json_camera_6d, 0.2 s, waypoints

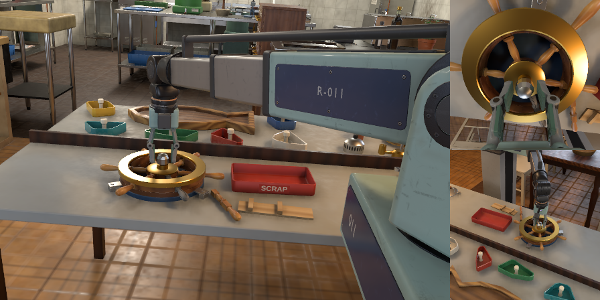R -162 16 1120, -7 93 36, 98 0 19, 41. Base. Camera 500, 7 -93 -36
{"arm": {"position": [-0.162, 0.016, 1.120], "rotation": [-0.177, -0.362, 0.915, 0.982, -0.001, 0.190], "gripper": 0.041}, "base": [0.000, 0.000, 0.000]}

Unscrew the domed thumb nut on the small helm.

{"arm": {"position": [-0.162, 0.016, 1.120], "rotation": [0.465, -0.288, 0.837, 0.883, 0.223, -0.413], "gripper": 0.041}, "base": [0.000, 0.000, 0.000]}
